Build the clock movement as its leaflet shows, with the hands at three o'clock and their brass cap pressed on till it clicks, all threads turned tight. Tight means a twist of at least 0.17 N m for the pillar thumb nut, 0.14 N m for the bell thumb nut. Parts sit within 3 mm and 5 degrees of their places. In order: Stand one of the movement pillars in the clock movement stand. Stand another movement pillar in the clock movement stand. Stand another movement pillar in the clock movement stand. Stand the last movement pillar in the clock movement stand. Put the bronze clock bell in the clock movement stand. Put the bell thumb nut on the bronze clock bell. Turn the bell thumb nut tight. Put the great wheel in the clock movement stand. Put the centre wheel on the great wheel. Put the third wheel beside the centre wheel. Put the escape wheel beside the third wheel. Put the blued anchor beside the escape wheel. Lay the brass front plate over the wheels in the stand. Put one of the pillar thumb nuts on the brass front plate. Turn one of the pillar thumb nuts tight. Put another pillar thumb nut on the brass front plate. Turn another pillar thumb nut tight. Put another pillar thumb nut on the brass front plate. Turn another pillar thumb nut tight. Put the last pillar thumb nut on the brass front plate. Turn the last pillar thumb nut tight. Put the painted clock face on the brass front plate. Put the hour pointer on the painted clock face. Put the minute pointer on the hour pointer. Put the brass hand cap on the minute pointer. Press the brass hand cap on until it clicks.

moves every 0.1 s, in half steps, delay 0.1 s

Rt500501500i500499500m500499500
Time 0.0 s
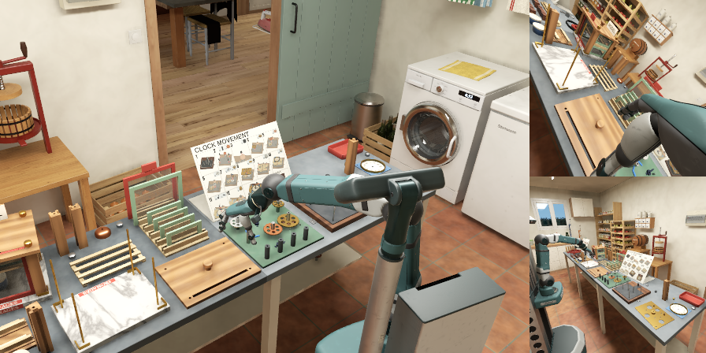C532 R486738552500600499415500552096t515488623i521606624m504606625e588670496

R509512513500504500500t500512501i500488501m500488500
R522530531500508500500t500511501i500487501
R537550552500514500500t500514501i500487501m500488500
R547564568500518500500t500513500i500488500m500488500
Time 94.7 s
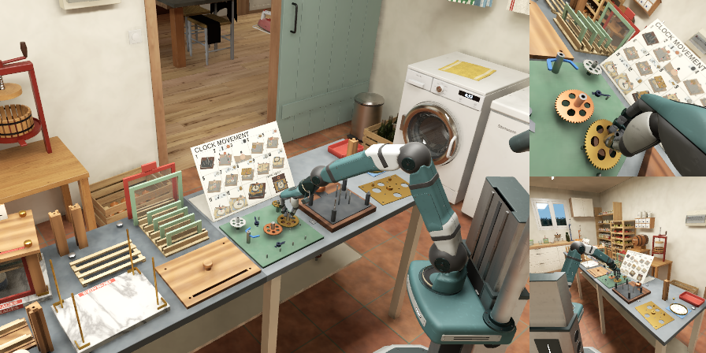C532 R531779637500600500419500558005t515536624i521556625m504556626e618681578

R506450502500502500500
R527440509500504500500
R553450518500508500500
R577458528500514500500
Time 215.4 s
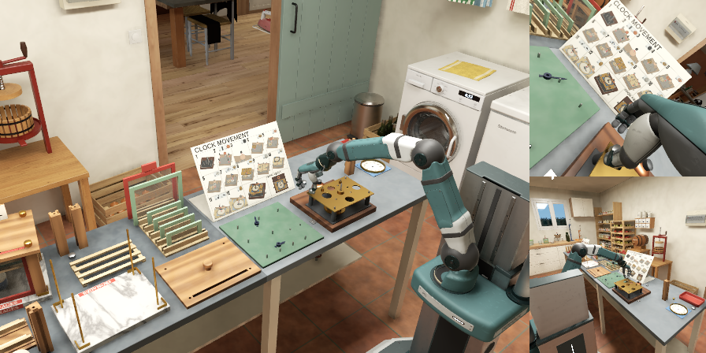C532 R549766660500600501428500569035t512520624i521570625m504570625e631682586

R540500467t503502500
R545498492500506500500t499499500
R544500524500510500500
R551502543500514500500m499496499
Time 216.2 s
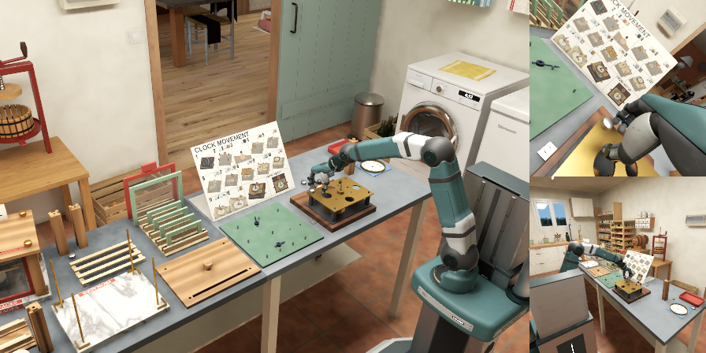C532 R562766665500600501434499575033t516523624i522574626m504569625e638678583

R457500530500498500500i500498500
R460498504500496500500m501503501
R463498479500492500500i501502500
R461500466500490500500m500501500
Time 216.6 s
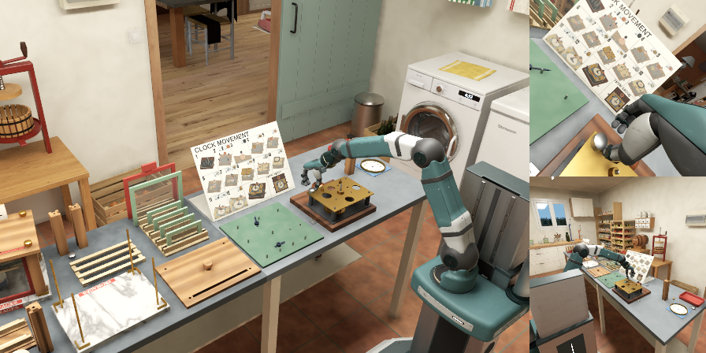C532 R554766669500600500432500574032t511522624i521569625m504570625e632683589

R458500461500490500500t508502500
R476500451t514503501
R500500445499496503500t524508502
R526510452t521511500
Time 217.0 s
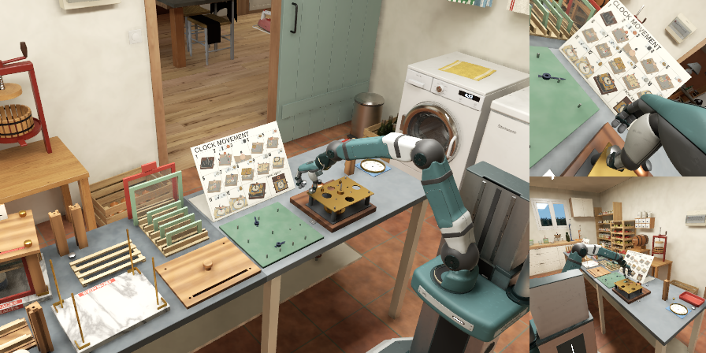C532 R549765660500600500428500569036t509520624i521570625m504570625e631682586

R540500467500502500500t505503500
R543498493500506500500t498499500
R544500524500510500500t495498501
R553502545499514498500
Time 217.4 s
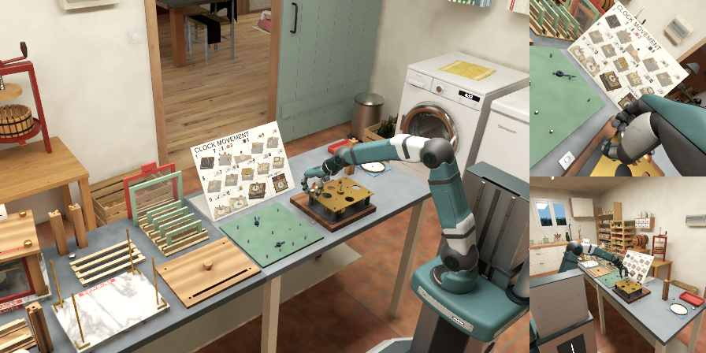C532 R555766655499600501429499570032t518524624i521570625m506573626e636678581

R562502553499514498500m496495499
R552506536499510498500t499500500m496484497
R541506526499508498500i494492499m499484497
R521504510i496484499m500497500
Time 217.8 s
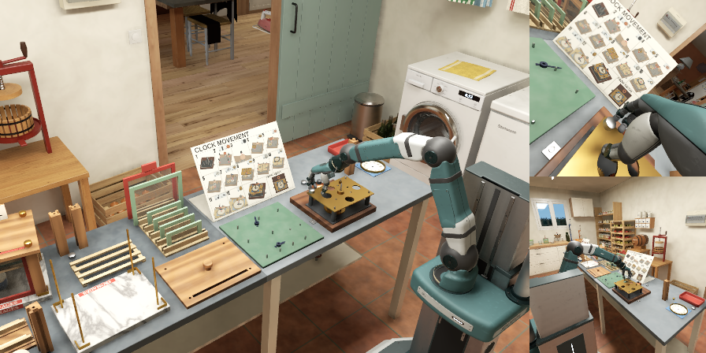C532 R563766662499600501433499575037t515523625i523580626m504570625e638678582

R504500502i498490499m500502501
R500500500i500498500
R500500500500500500500i500502500
R491500508i501503500
